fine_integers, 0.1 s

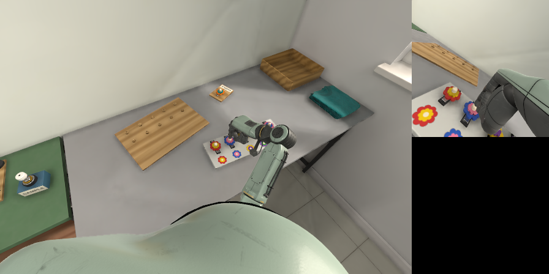R 601 125 58, 8 34 -94, 48 81 33, 0, tips 27 53 97, 23 58 149, 8 53 90, -13 49 80. Base. Head 24 54. Camera 97 30 741, 54 24 -81, 41 -91 0
60076,12510,5771,-7840,-29807,-5474,0,2727,5278,9661,2344,5781,14909,770,5257,8952,-1331,4865,7996,0,0,0,4200,9438

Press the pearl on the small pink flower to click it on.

60075,12509,4863,-7837,-29794,-5470,0,2814,5336,9694,2339,5800,14937,762,5216,8974,-1346,4869,7972,-1,-1,1,4194,9437
